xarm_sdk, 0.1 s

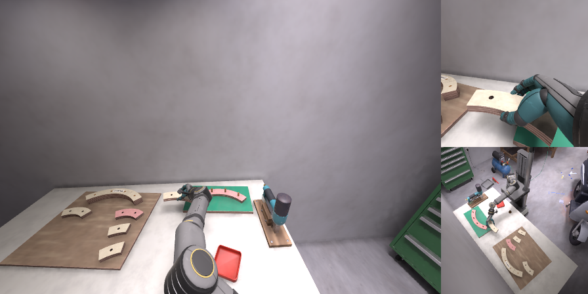R 627 322 108, 13 71 -69, 99 -12 7, 38, tips 13 15 104, 18 65 105, 4 65 105. Base. Camera 31 153 670, 90 -6 -44, -7 -100 0
arm.set_servo_cartesian([626.6, 322.0, 108.3, 174.4, -46.0, 87.1])
arm.set_gripper_position(397)
arm.move_thumb(12.5, 14.6, 104.4)
arm.move_index(17.8, 64.9, 105.2)
arm.move_middle(3.7, 64.9, 105.1)
base.move(0.0, 0.0, 0.0)

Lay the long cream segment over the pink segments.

arm.set_servo_cartesian([652.0, 265.0, 108.1, 174.4, -45.5, 87.3])
arm.set_gripper_position(239)
arm.move_thumb(15.4, 44.3, 94.6)
arm.move_index(17.1, 44.9, 100.2)
arm.move_middle(3.9, 55.1, 102.4)
base.move(0.0, -0.1, 0.0)
